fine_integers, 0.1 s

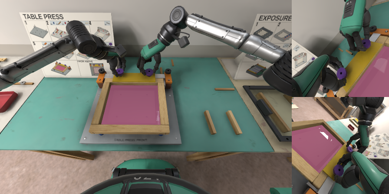R 529 -17 104, -1 -2 -100, -17 99 -2, 30, tips 15 26 124, 24 71 125, 6 70 125, -10 40 59, -21 40 54. L 527 126 103, -1 2 -100, -94 33 1, 30, tips 15 -25 124, 24 -70 125, 6 -70 125, -10 -40 59, -21 -40 54. Base. Head 0 46. Camera 143 0 441, 57 0 -82, 0 -100 0
52888,-1676,10421,2603,-31223,260,3003,1536,2555,12403,2434,7096,12539,570,7020,12499,-960,4020,5939,-2117,3978,5377,52729,12595,10310,-18190,25542,271,3024,1502,-2481,12420,2408,-7022,12507,596,-6987,12523,-997,-4044,5914,-2133,-3978,5391,0,0,0,11,8077

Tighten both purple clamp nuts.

52706,-1652,10480,-4483,-30979,90,1509,1736,4355,11903,2234,5996,12239,581,6033,12192,-963,4112,5739,-2106,4057,5257,52766,12584,10269,-11984,28994,134,1500,1602,-4281,11920,2208,-6021,12307,597,-6087,12223,-1003,-4149,5704,-2133,-4078,5191,-2,-1,-1,11,8070
